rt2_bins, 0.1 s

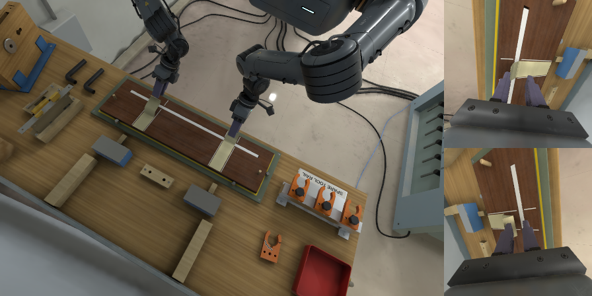R 369 -301 77, 47 -15 -87, -88 -6 -46, 22. L 342 33 75, 45 3 -89, 89 7 45, 33. Base. Camera 760 138 812, -41 -13 -90, -52 85 11

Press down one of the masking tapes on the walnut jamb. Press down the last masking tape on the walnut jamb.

0 132 128 126 132 140 129 87 132 128 127 127 139 128 76 128 128 128
